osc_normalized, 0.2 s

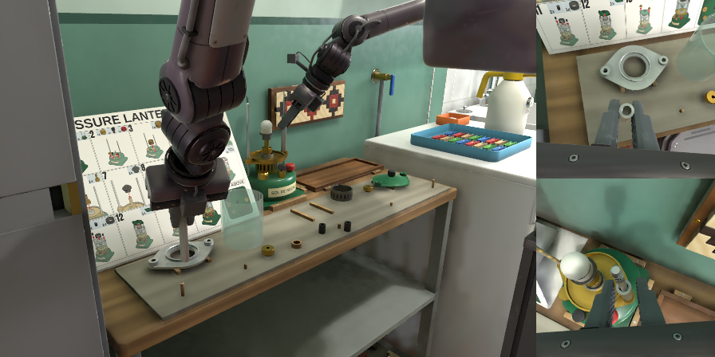R 584 -28 193, 52 28 -80, 47 -88 0, 23. L 325 434 144, 56 -17 -81, -29 -96 0, 13. Base. Camera -243 740 433, 72 -61 -33, -65 -76 0

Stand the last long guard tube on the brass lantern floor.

[-0.031, -0.012, 0.042, 0.000, 0.000, 0.000, 0.59, 0.116, -0.225, 0.165, 0.000, 0.000, 0.015, 0.84, 0.000, 0.000, 0.000]
